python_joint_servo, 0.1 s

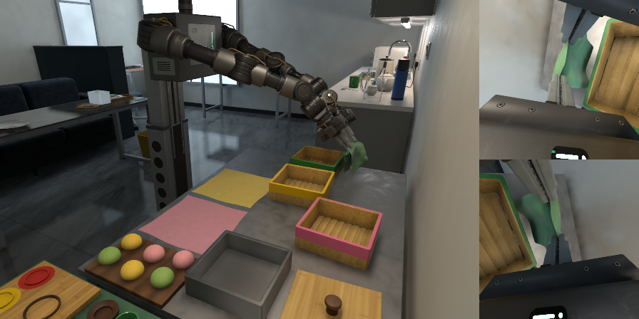R joints 73 -8 -109 22 -27 -12 33, 815 -48 144, 70 10 -71, 71 -5 70, 3. L joints 72 -9 -134 13 -8 16 49, 820 32 144, 63 -39 -67, -71 4 -70, 2. Torso joints 845. Base. Camera 951 -1242 548, -42 82 -38, 89 45 -1
right.servo_j([1.272, -0.139, -1.902, 0.387, -0.477, -0.210, 0.583])
right.gripper.move(0.003)
left.servo_j([1.249, -0.149, -2.339, 0.234, -0.132, 0.285, 0.857])
left.gripper.move(0.002)
torso.move(0.845)
base.move(0.000, 0.000, 0.000)

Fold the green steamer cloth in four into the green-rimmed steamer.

right.servo_j([1.282, -0.100, -1.887, 0.490, -0.521, -0.248, 0.615])
right.gripper.move(0.004)
left.servo_j([1.277, -0.069, -2.102, 0.415, -0.261, 0.171, 0.656])
left.gripper.move(0.004)
torso.move(0.844)
